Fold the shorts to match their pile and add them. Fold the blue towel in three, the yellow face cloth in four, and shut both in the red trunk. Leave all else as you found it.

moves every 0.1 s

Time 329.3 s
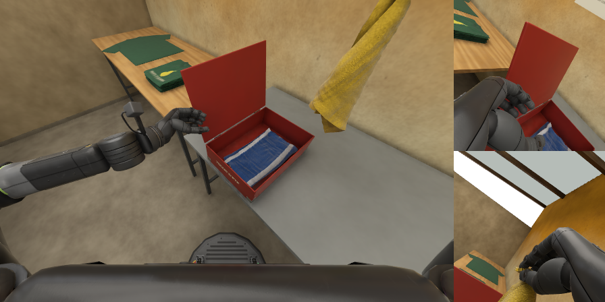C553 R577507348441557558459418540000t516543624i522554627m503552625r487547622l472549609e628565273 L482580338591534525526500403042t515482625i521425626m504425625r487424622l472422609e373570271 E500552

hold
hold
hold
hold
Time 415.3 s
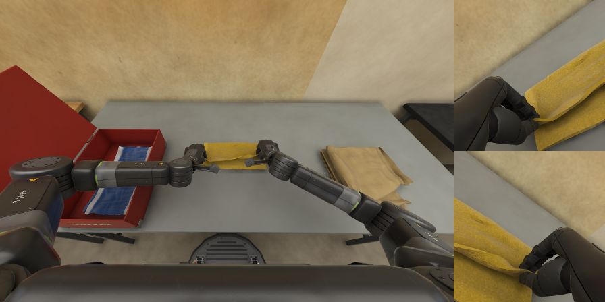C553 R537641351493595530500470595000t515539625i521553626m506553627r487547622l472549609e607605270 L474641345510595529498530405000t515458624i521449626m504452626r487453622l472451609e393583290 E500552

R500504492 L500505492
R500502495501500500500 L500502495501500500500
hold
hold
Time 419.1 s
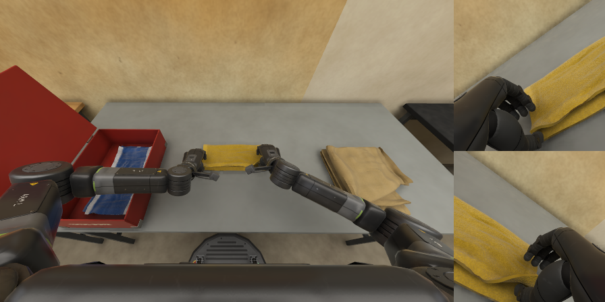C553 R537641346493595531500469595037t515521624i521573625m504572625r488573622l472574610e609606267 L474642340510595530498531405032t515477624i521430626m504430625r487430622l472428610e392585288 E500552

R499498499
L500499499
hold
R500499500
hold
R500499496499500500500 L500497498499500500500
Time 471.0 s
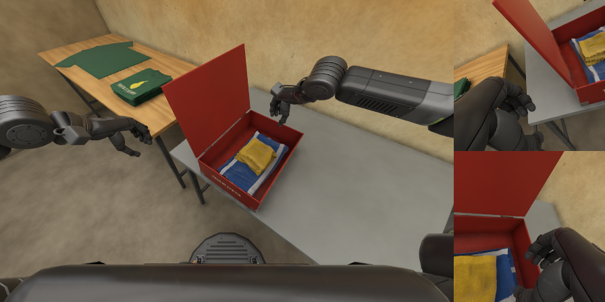C553 R546593359499600498477501597042t516518624i521575625m504576626r488575622l472577609e617543291 L436590321519598501460509409032t515477624i521430626m504430625r487430622l472428610e363551241 E500552

R499479496503485500500
R499478497504485501500e506492491
R499477497504485502500
R498476497504485503500
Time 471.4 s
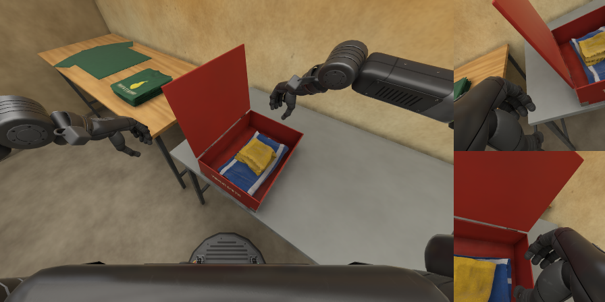C553 R545584358498600504456496590042t516518624i521575625m504576626r488575622l472577609e620540287 L436590321520598501460509409032t515477624i521430626m504430625r487430622l472428610e363551241 E500552

R498477498504485503500
R498476499504486503500
R498477499504487502500
R497478499503488502500
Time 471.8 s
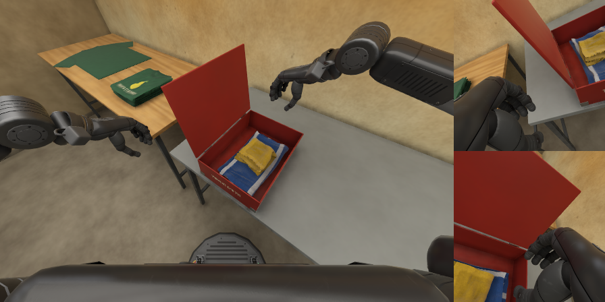C553 R544575358493599508441490580042t516518624i521575625m504576626r488575622l472577609e621540285 L436590321519598501460509409032t515477624i521430626m504430625r487430622l472428610e363551241 E500552

R497483500503490502500
R498487500502492502500
hold
hold
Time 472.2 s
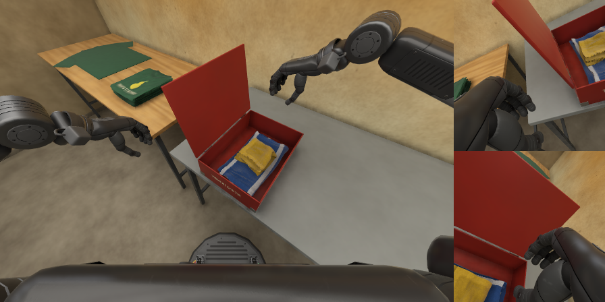C553 R543570358490599510432486572042t516518624i521575625m504576626r488575622l472577609e621540285 L436590321519598501460509409032t515477624i521430626m504430625r487430622l472428610e363551241 E500552

R500499500500500500500
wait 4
R500500500
hold
hold
hold
R499507499499499499500
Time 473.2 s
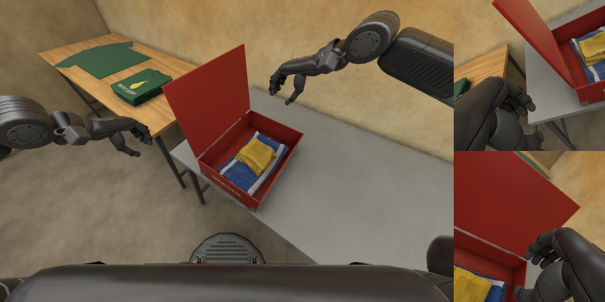C553 R543570358490599510432486572042t516518624i521575625m504576626r488575622l472577609e621540285 L436590321519598501460509409032t515477624i521430626m504430625r487430622l472428610e363551241 E500552

R497516499499498499500
R496525499499498498500
R495530499498497498500e497507506
R495532499497497498500e496506506
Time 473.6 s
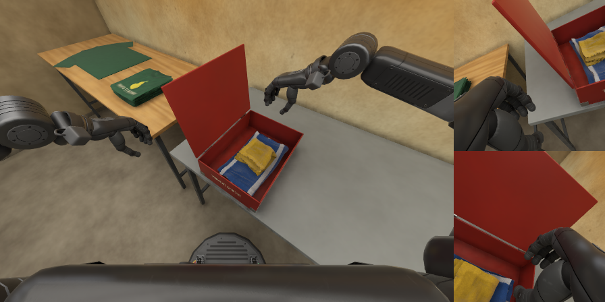C553 R541581358493600507429490570042t516518624i521575625m504576626r488575622l472577609e620543287 L436590321519598501460509409032t515477624i521430626m504430625r487430622l472428610e363551242 E500552

R495532500498497498500
R495532500498497497500
R495532499498496497500
R495532499498496498500
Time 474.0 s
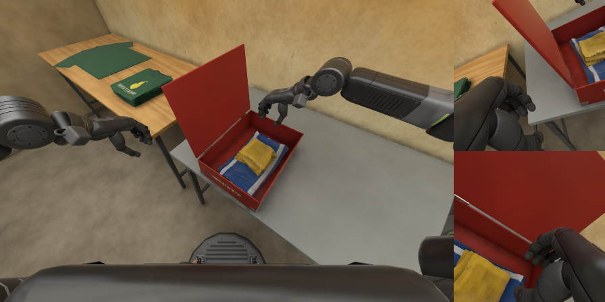C553 R539595358496600503425495566042t516518624i521575625m504576626r488575622l472577609e618547289 L436590321519598501460509409032t515477624i521430626m504430625r487430622l472428610e363551241 E500552

R496532499498497498500
R495532499498497498500
R496532499498497498500e494509507
R496532499499497498500e493510507
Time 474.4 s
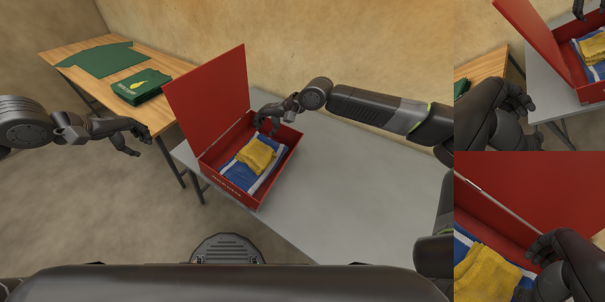C553 R537608357499600500422500563042t516518624i521575625m504576626r488575622l472577609e616551292 L436589321519598501460509409032t515477624i521430626m504430625r487430622l472428610e363550241 E500552

R496531499499498499500e495510505
R497531499500499500500
R497533499500499500500
R497529499500498500500
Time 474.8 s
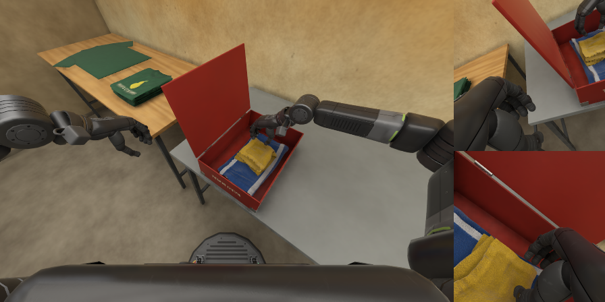C553 R535622357500600499421500561042t516518624i521575625m504576626r488575622l472577609e613557294 L436589321519598501460509409032t515477624i521430626m504430625r487430622l472428610e363551241 E500552

R498525499
R498521499
R498516499501499500500
R500508500
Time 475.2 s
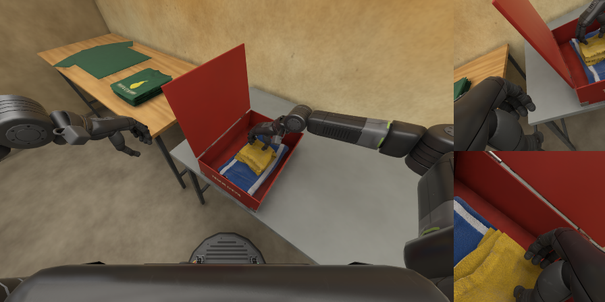C553 R534631357500600500420500560042t516518624i521575625m504576626r488575622l472577609e612561295 L436589321519598501460509409032t515477624i521430626m504430625r487430622l472428610e363551241 E500552

hold
hold
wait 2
R501503499
R500506499
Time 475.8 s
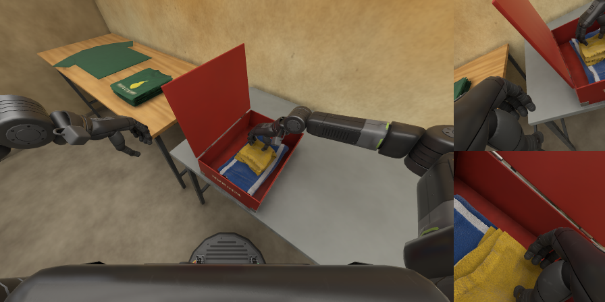C553 R534632357500600500420500560042t516518624i521575625m504576626r488575622l472577609e612562295 L436589321519598501460509409032t515477624i521430626m504430625r487430622l472428610e363551241 E500552

R500509499
R500508499
R500508498
R500507499
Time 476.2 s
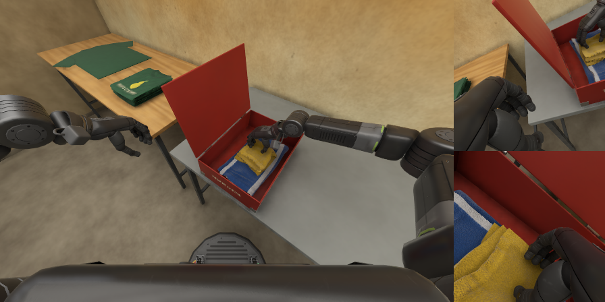C553 R534635356500600500420500560042t515518624i521575625m504576626r488575622l472577609e611564296 L436589321519598501460509409032t515477624i521430626m504430625r487430622l472428610e363551241 E500552

R500504499
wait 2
Rt500500501
R500500499
R499500498
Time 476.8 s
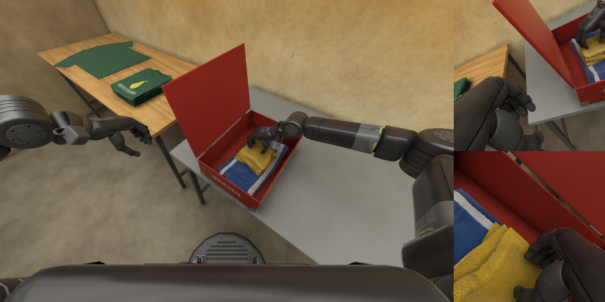C553 R534636356500600500420500560042t515518625i521575625m504576626r488575622l472577609e611564296 L436589321519598501460509409032t515477624i521430626m504430625r487430622l472428610e363551241 E500552

R498500496
R497499494
R497499494t499500500e500497500
R496499494e499497501
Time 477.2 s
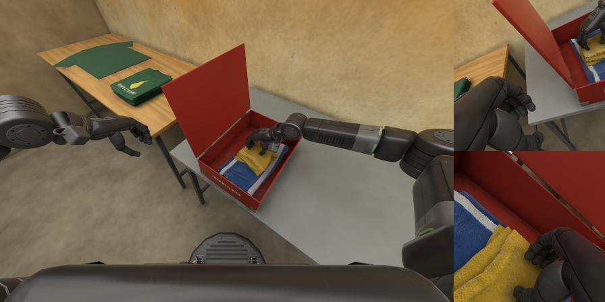C553 R532636354500600500420500560042t515519625i521575625m504576626r488575622l472577609e611564296 L436590321519598501460509409032t515477624i521430626m504430625r487430622l472428610e363551241 E500552

R497499495e500498500
R498500495t500500499
R499499497
Rt501500500
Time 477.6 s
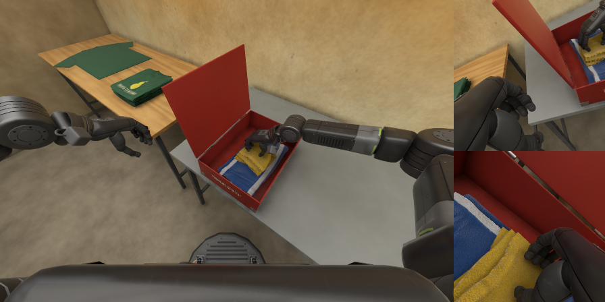C553 R531637353500600500420500560041t514519624i521575625m504576626r488575622l472577609e611564296 L436590321520598501460509409032t515477624i521430626m504430625r487430622l472428610e363551241 E500552

hold
hold
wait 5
R500502500499500500500
R500504500
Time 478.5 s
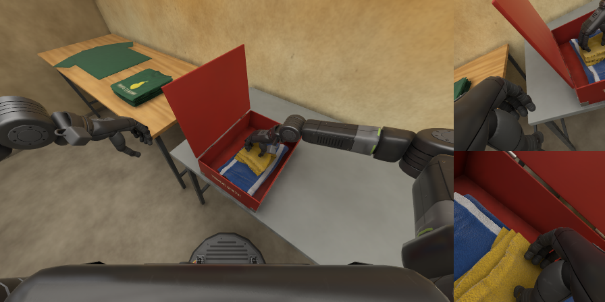C553 R531637353500600499420501560042t515519625i521575625m504575626r488575622l472577609e611564296 L436590321519598501460509409032t515477624i521430626m504430625r487430622l472428610e363551242 E500552

R500503499499500499500
hold
R500500498
R499500497
